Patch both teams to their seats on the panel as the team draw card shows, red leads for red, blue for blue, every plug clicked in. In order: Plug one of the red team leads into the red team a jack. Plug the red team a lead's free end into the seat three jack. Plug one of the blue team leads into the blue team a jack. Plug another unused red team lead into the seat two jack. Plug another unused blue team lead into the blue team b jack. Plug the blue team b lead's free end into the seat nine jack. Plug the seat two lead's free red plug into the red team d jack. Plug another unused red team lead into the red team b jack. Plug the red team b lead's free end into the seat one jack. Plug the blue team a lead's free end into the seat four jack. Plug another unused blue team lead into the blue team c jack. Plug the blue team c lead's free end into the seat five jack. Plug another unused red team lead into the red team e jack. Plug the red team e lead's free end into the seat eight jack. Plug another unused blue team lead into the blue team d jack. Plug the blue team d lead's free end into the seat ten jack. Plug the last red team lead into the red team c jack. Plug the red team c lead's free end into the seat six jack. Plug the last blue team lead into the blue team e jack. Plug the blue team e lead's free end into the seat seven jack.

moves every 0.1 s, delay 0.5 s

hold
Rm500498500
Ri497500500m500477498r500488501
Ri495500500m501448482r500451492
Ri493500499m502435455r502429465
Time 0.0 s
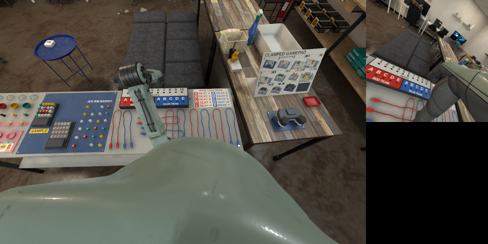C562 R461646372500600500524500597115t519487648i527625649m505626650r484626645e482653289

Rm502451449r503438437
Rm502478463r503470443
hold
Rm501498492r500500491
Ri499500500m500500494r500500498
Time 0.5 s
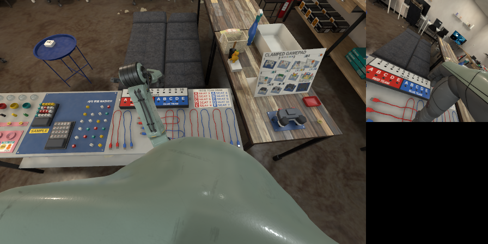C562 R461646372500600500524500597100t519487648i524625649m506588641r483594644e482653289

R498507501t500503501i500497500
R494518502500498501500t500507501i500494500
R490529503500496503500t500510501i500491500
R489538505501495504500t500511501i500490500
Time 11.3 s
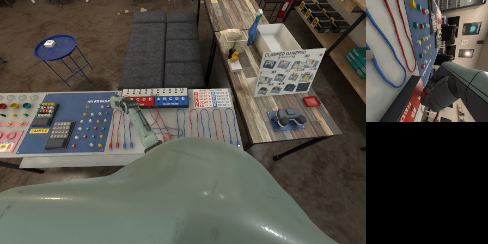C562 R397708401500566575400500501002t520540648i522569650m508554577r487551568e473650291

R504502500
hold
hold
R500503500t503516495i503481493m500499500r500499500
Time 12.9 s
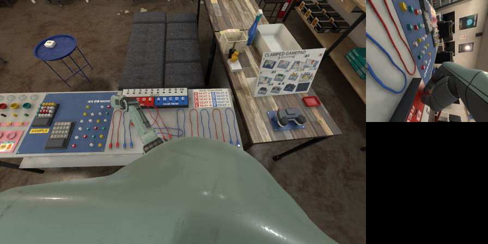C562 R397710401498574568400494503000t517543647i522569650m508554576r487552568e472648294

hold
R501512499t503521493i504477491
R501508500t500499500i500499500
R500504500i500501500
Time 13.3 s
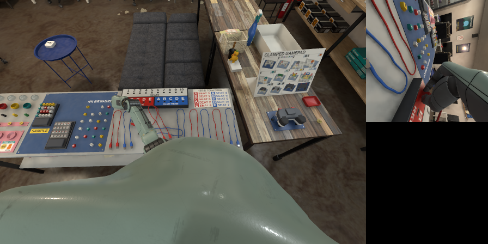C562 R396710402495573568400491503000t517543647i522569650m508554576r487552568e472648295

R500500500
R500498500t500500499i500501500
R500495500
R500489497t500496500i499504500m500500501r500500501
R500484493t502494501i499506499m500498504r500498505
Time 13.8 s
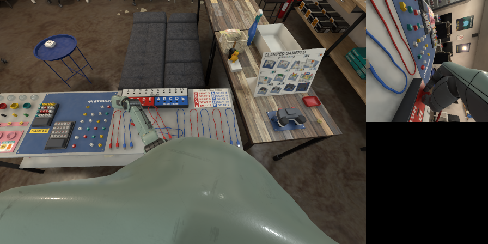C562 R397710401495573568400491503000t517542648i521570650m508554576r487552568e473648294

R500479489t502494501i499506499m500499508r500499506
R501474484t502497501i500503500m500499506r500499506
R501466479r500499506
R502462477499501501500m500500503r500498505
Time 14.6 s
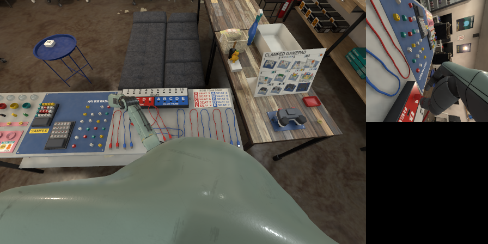C562 R397700395496574567400493502011t519534648i521578650m508552583r487551573e476652288

R510488490491520510500m500500503
R514493491491520511500m500501502
R515498490491520510500m500501502
R515501491491520510500
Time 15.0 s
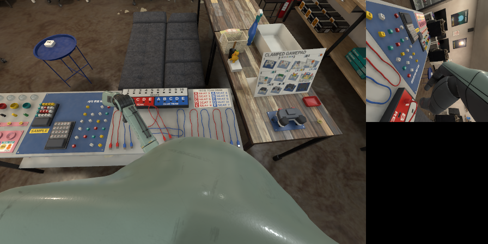C562 R398684387498577563402487514011t519534648i521578650m508552585r487548579e478655281

R515503492491520510500
R515504492491520510500
R514504492491520510500
R514506492491520509500
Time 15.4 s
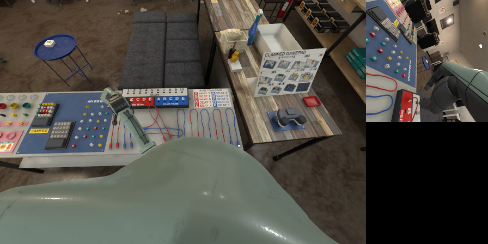C562 R403679381503586551414476545011t519535648i521578650m508552588r487548580e480657276

R514506492491519509500
R514506492491519510500
R515507492491520510500
R516507492491520510500
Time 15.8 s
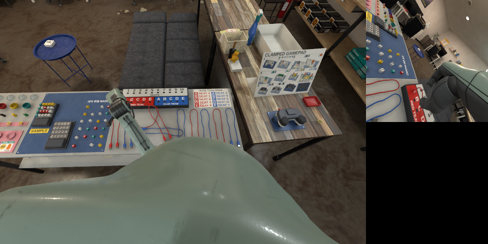C562 R409680377502592538436472572012t519535648i521578650m508553589r487548580e482659271

R516507492491520510500
R517507491490520509500
R519507489490519509500
R520507488491519509500
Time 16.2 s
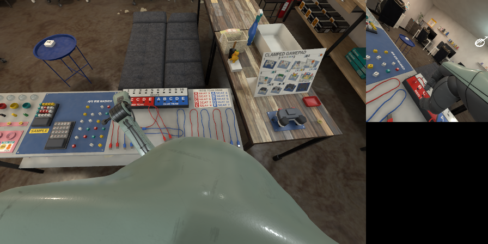C562 R416683373497597525465476591012t519535648i521578650m508553589r487548580e484660269

R522505487493516508500
R521502488495511506500
R512501492497506503500
hold
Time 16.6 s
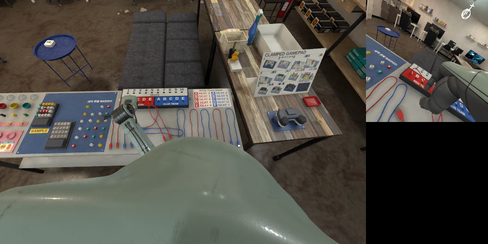C562 R423686368487598513498487599012t519535648i521578650m508553589r487548580e486661267

hold
R500500501
hold
R500505500e499505501
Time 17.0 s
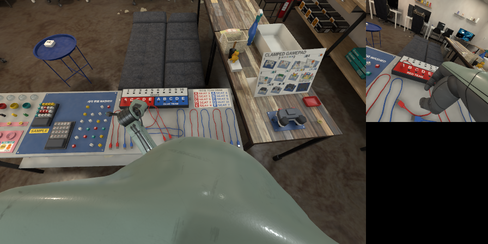C562 R431688362476597507523499597012t519535648i521578650m508553589r487548580e490662262

R500513500e499513501
R500520500e500519500
R500521500e500520500
R500519500e499520501
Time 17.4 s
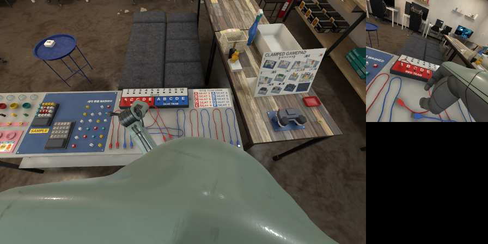C562 R432688362476597506525500597012t519535648i521578650m508553589r487548580e490662262

R500513500e499515501
hold
hold
hold
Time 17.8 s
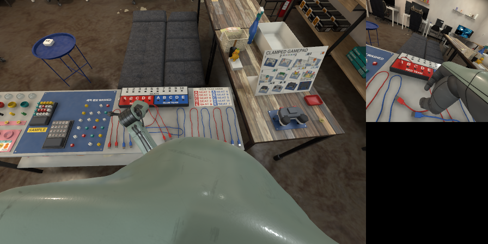C562 R432689362476597506525500597012t519535648i521578650m508553589r487548580e490662262

hold
R493507500501501504500
R485513501502501508500
R481518501503501512500
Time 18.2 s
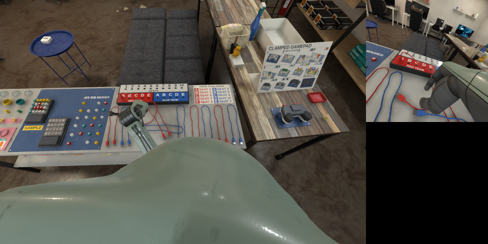C562 R432688362476597506525500597012t519535648i521578650m508553589r487548580e490662262

R479521501504502516500
R480523501504502517500
R483523501504501515500
R489522500503501511500
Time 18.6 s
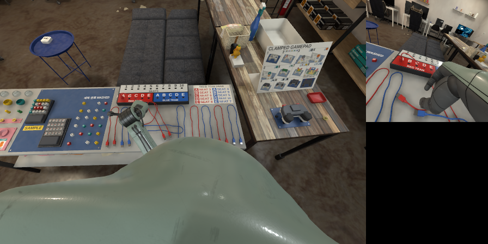C562 R431690362474596507525500597012t519535648i521578650m508553589r487548580e490662261

R495520499502501506500
R498515499502500503500
R500511500501500501500
R500506500
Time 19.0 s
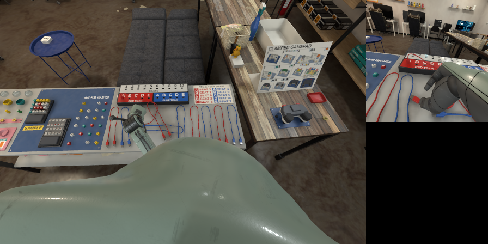C562 R421698363455588512527501596012t519535648i521578650m508553589r487548580e493663257

hold
Rt500501500
hold
Ri500498500
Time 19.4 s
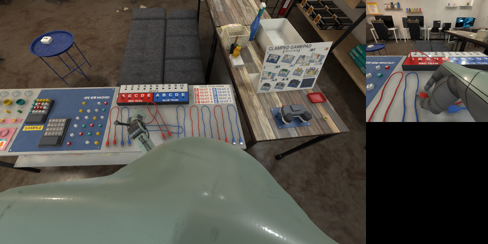C562 R417707363445582516528500596012t519535648i521578650m508553589r487548580e495663255

Rt499504500i500495500
Ri500494500
Ri500494500
Rt499504500i501494500
Rt499504500i501494500
Rt499505500i501494500
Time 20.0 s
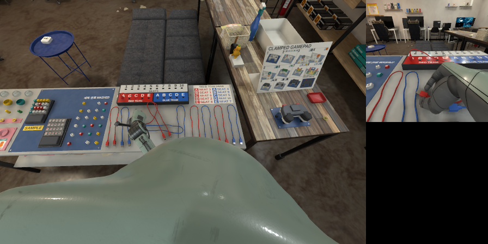C562 R417708363445582516528500596010t520535648i521577650m508553589r487548580e495663255

Rt499505498i501495498m500500499r500500499
Rt500510497i502490496m500500496r500500497
Rt500515495i502486494r500500496
Ri502487495m500500496
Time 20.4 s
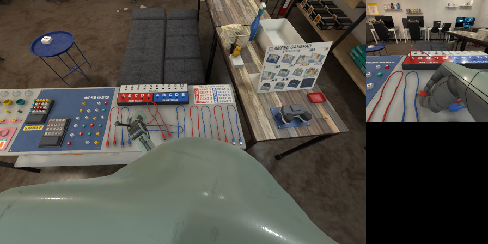C562 R417708363445582516528500596005t521538649i521571651m508553589r487548580e495663255

Rm500500496r500500496
Rm500500496
Rm500500496r500500497
Rm500500496r500501497
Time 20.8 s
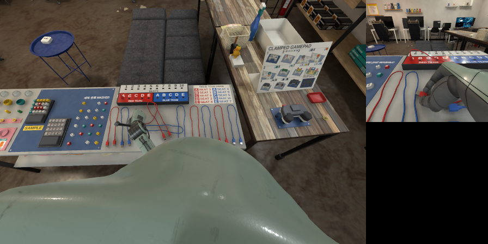C562 R417708363445582516528500596003t521538649i522568650m508553588r487548579e495663255

hold
Rm500500497r500501497
R501500500m500500497r500501497
R501493500
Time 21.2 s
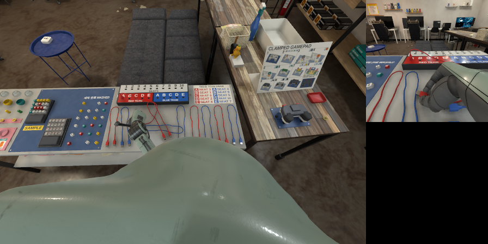C562 R417708363445582516528500596002t521539649i522567650m508553583r487548574e495663255

R500484501501499499500t501512496i502489496m500501498r500501498
R500473502503495497500t502508498i501493498r500502498
R500466505506490494500t502506499i501494499r500501499
R500465512509485491500i500494498m500500501r500500501
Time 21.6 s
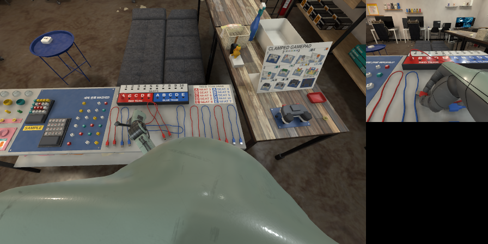C562 R417708363445582516528500596002t521539649i522567650m508553579r487549571e495663255

R500469519511482490500
R500474524512482489500
R501479525512482489500t501508498i501492498
R501483525511482489500t501509497i502490497m500500499r500501499
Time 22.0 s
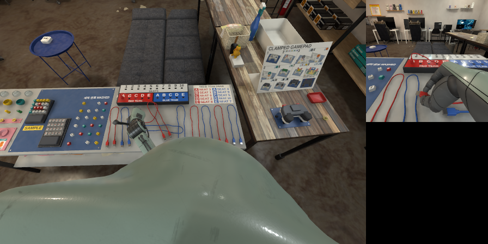C562 R417701363446583516525498597002t520540648i522568650m508554576r487551568e495663255

R501485525511482489500t501511497i502489496
R501487525512482490500t501512497i502487496
R502488525512482490500t501513496i502486495
R502489525512482489500t501514496
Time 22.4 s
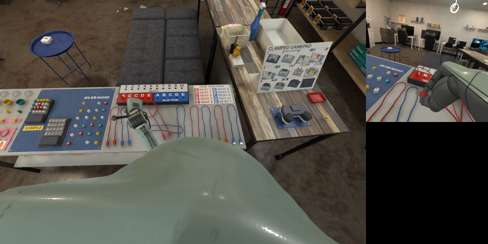C562 R418686372457589517494478597003t521539649i522569650m508554577r487551569e492662263

R501490525512482489500
R501492525511481489500
R502493526511482489500
R502495527512482489500
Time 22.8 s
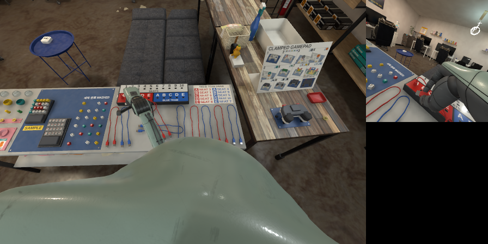C562 R419680382465591521467467588002t521540648i522568650m508554576r487552568e489660271

R502497527512482489500
R502498529512482489500
R502500530511482489500
R503503532511482490500
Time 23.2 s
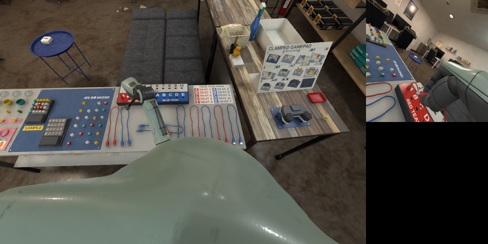C562 R420676394474592529438461568002t521540648i522568650m508554576r487552568e487656283

R503506531511483490500
R503511525509486491500
R502516517507489493500
R501518509505493496500
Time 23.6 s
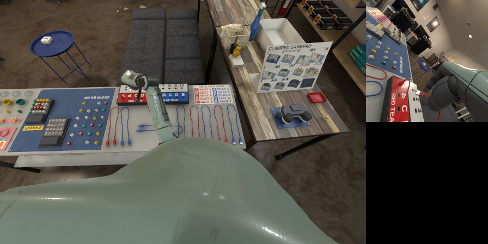C562 R421675407480590539416464541002t521540648i522568650m508554576r487552568e486650296

R500516503503496498500
R500509500502498499500t502511497i502488496
Rt501507498i501492497m500500499r500500499
Rt501505499i501493498m501500500r499500500
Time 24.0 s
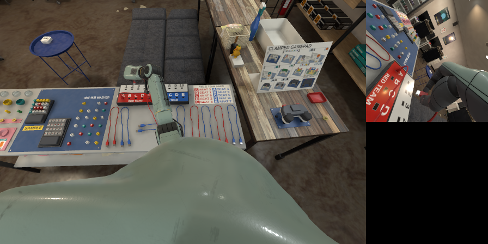C562 R422679421483586548404475510002t521540648i522568650m508554576r487552568e484638313

Rm500500501r500499501
Ri501493498
hold
R500501500500499499500
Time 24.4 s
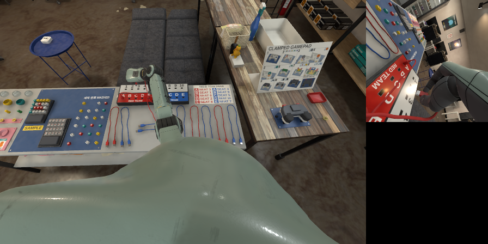C562 R422684423482584551403477504002t521540648i522568650m508554576r487552568e484637314

R500506501500497498500
R499512502501496497500
R499515502501497498500
R499515502
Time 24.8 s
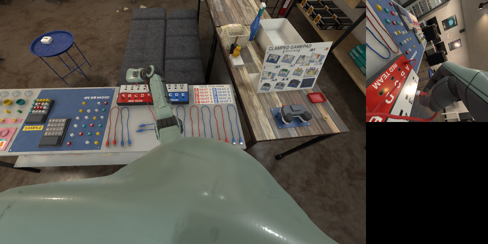C562 R422684423482584551403477504003t521539649i522569651m508554577r486551568e484637314

R500513501
R501512500
R500509500
R500505501
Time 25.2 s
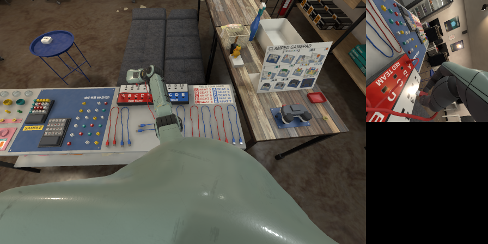C562 R422687424483584551402480500003t521539649i522569651m508554577r487551568e484635316

R501502502
R503502502
R503503502501500499500t501508498i501492498
R502503502502499497500t501509498i502490497
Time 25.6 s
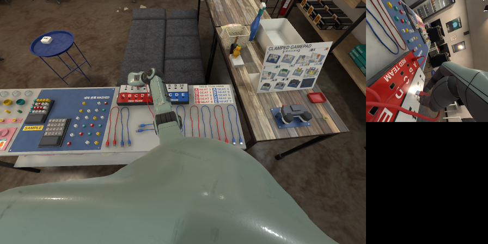C562 R422693424483584551402481499003t521539649i522569651m508554577r487551568e483633318

R500502500506497494500t500508498i501491497m500500499r500501499
R498502497511495491500i502489496
R497503494514494490500t499506498i502490497
R497505493516494492500t499508497i502489496
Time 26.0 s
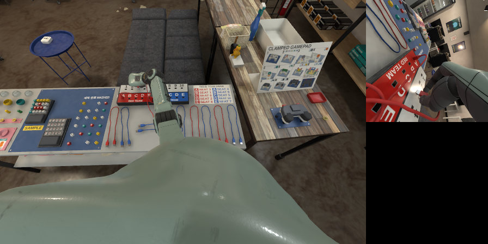C562 R422694425483584551402480499003t521539649i521569651m508554577r487551568e483632319

R497506493514496495500t499510497i502488496
R498507493510500496500t499511497i502486495
R497508493506507497500t500512497i503485495
R496508494503513498500i503484495
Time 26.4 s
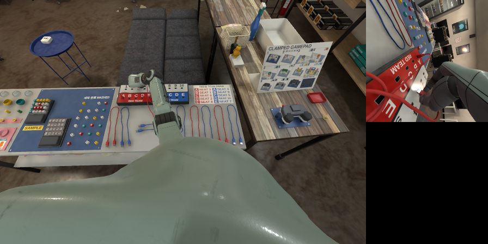C562 R422695425487580559401489493003t522540649i521569651m508554576r487552568e482634316

R496506497497515499500
R498502501491513500500t501513496
R501501502491505500500
R504502501493498500500
